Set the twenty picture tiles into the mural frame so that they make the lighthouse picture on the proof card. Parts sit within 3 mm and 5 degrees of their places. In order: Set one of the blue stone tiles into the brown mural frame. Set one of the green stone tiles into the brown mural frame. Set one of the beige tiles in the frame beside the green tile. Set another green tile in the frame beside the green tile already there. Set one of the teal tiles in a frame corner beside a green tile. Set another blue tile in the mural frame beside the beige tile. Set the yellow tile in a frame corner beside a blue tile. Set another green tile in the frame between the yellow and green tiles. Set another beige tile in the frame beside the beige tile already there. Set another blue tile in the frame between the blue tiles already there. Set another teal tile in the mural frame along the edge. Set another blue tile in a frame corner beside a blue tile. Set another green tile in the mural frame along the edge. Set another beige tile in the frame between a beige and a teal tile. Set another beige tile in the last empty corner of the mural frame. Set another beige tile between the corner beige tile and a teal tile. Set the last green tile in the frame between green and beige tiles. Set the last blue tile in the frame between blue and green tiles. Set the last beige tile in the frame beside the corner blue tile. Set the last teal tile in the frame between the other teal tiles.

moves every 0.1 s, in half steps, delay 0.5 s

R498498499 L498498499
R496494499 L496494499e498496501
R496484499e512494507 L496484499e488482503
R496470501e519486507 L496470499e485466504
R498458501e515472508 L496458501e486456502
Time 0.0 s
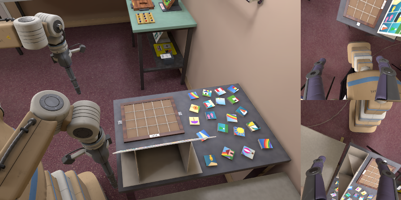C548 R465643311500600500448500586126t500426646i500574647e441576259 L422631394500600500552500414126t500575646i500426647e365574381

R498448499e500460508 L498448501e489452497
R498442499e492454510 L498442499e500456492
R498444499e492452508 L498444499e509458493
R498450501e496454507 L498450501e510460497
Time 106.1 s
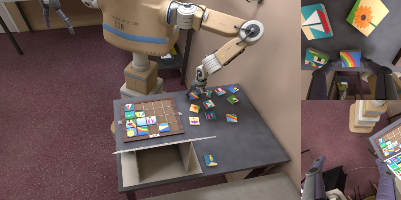C548 R399606455500600500589500455126t500426646i500574647e391541509 L565709444495598520403500475045t500531646i500469646e610607440

L432488403499442502500
L423494403497440503500
L420496406496438501500
L413496410498438501500
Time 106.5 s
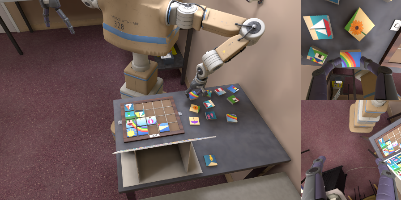C548 R399606455500600500589500455126t500426646i500574647e391541509 L562702436492598519407499462045t500531646i500469646e610606440

L408496415496438501500
L405498420496438501500
L400500424496438501500e416506444
L403502435496442501500e411508450
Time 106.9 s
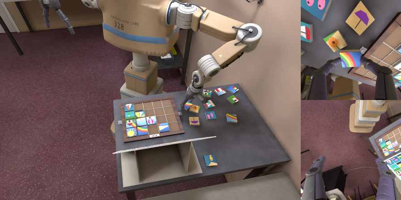C548 R399606454500600500590500455126t500426646i500574647e391541510 L548700416484598513430498429045t500531646i500469646e602606427

L408504444496446501500e409510457
L424508459496456501500
L437508468496466501500
L459506480496478499500
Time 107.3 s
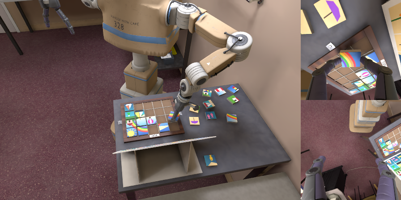C548 R399606455500600500589500455126t500426646i500574647e391541510 L529700397480598504468497405045t500531646i500469646e588608414

L477502492498488499500
L491500498
hold
hold
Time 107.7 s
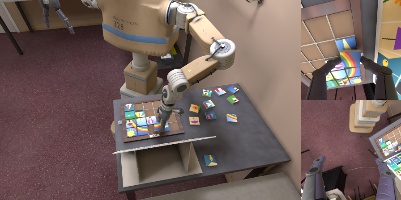C548 R399606455500600500590500455126t500426646i500574647e391541510 L510702384480598495505496400045t500531646i500469646e570610405

hold
hold
hold
L501496504
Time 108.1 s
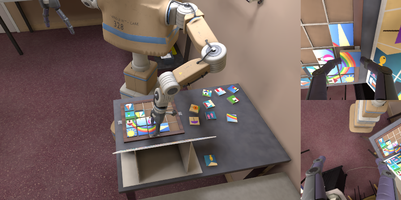C548 R399606455500600500590500455126t500426646i500574647e391541510 L504703380481598491516494401045t500531646i500469646e563611403

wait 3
L503504503500498500500
L505512503500496500500
L503512503
L499508502
L499504502
L501502502
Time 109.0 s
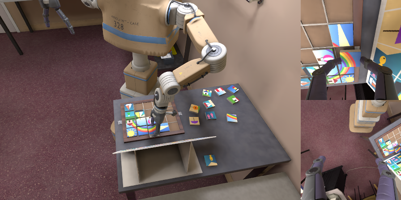C548 R399606455500600500589500455126t500426646i500574647e391541510 L504704380481598491516494401045t500531646i500469646e564611403

hold
hold
hold
Lt500494499i500509498
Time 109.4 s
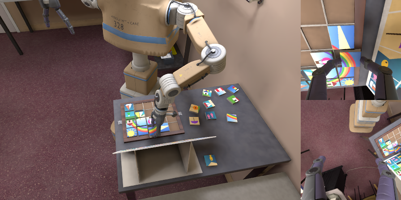C548 R399606455500600500589500455126t500426646i500574647e391541510 L505706380481598491518494402045t500531646i500469646e564613404

L501494502502500501500t500501500i500501500
L502490499515502502500t500502500i500498500
L501484498528502505500t500503500i500496500
L499482498535502507500t500502500i500497500
L501484502533500506500t500502500
L499488511522500504500
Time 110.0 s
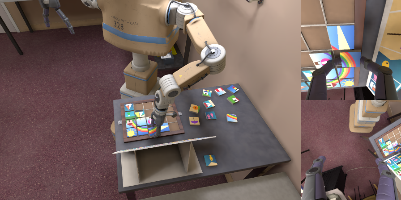C548 R399606455500600500589500455126t500426646i500574647e391541510 L505707380481598491518494402046t500531646i500469646e564613404

L495494520t500501500
L496498522
L497500519
L499500513
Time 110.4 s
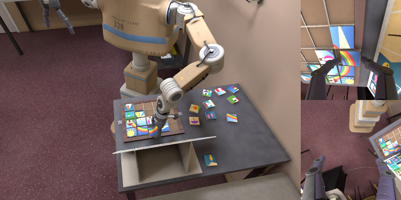C548 R399606455500600500589500455126t500426646i500574647e391541510 L505705380478597508516511402052t500534646i500466646e561612403

L498500509
hold
hold
L501496504
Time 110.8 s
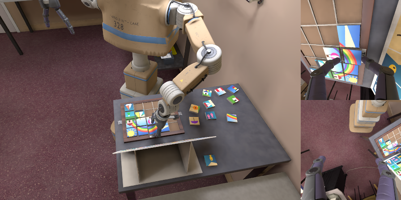C548 R399606455500600500589500455126t500426646i500574647e391541510 L505704383476596517516521404054t500535646i500465646e559613403

hold
L501494502t500506500i500494500
L500488500t500507500i500493500
L502480499
